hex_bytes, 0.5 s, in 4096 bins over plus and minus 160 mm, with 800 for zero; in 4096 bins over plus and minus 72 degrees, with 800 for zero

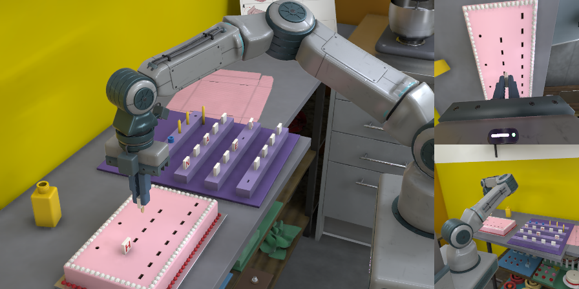R -146 662 932, 1 100 0, 92 -1 -38, 7. Base. Camera 804, 0 50 86, 100 0 0

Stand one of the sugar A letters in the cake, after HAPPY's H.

7437AC857800800800F73800800800
